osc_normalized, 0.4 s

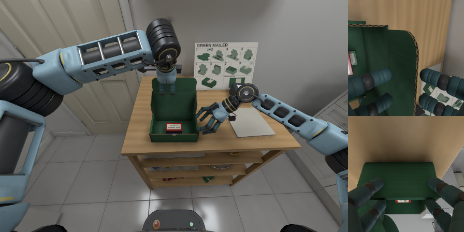R 476 -126 75, 0 63 -78, -100 -1 0, 60, tips 19 -38 131, 19 38 131, -19 38 131, -19 -38 131. L 565 24 236, 57 0 -82, 82 0 57, 31, tips 19 23 110, 19 -24 110, -19 -24 110, -19 24 110. Base. Head 0 47. Camera 131 -1 501, 68 0 -73, 0 -100 0

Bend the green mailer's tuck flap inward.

[0.000, 0.000, 0.000, 0.000, 0.000, 0.000, -0.08, 0.000, 0.000, 0.000, 0.000, 0.000, 0.000, 0.000, 0.000, 0.000, 0.000, 0.000, 0.000, 0.000, 0.000, 0.000, 0.000, 0.000, 0.000, 0.66, 0.000, -0.035, 0.000, 0.000, 0.027, 0.002, 0.000, 0.027, 0.002, 0.000, -0.034, 0.001, 0.000, 0.000, 0.000, 0.000, 0.000]
